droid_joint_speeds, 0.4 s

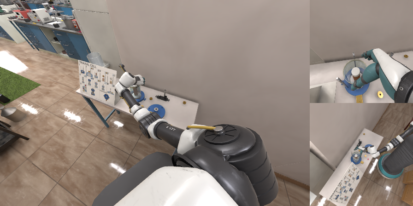R joints 42 -3 57 -41 -69 105, 683 -302 182, 57 4 -82, 5 -100 -1, 96, tips 15 -12 123, 21 106 124, 4 107 125, -13 107 122, -28 102 104. Torso joints 416. Base. Head -35 50. Camera 60 -47 714, 52 -37 -77, -58 -81 0

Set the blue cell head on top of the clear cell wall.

[-0.12, 0.02, 0.24, 0.08, -0.06, -0.19, 0.00, 0.000, 0.000, 0.000, 0.000, 0.000, 0.000, 0.000, 0.000, 0.000, 0.000, 0.000, 0.000, 0.000, 0.000, 0.000, 0.000, 0.000, 0.000, 0.000, 0.00, 0.00]
